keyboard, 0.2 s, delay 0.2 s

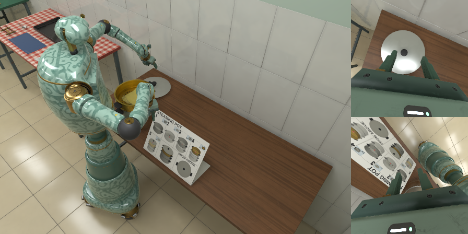R -158 1079 1018, 0 100 0, -93 0 -36, 42. L -191 1222 1723, 26 89 38, 83 -1 -55, 63. Base. Camera 1462, -1 72 69, 100 1 0

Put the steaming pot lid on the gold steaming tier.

L> a2 f39 w1 z6
